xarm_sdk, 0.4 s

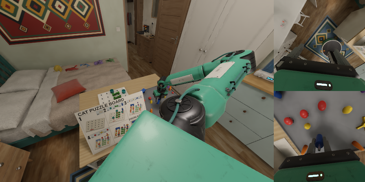R 249 -620 74, 1 1 -100, -64 -76 -1, 25. L 518 460 447, 0 0 -100, 0 -100 0, 110. Base. Head -55 43. Camera 99 -68 695, 42 -60 -68, -82 -57 0
right.set_servo_cartesian([248.9, -620.1, 73.9, -179.3, -0.3, -40.2])
right.set_gripper_position(191)
left.set_servo_cartesian([517.8, 460.0, 447.5, 180.0, 0.1, 0.0])
left.set_gripper_position(850)
base.move(0.0, 0.0, 0.0)
head.move(-55.1, 43.0)

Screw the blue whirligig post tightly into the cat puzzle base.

right.set_servo_cartesian([354.2, -612.6, 115.6, -179.3, -0.1, -41.5])
right.set_gripper_position(0)
left.set_servo_cartesian([518.9, 460.2, 446.9, 179.9, 0.1, 0.0])
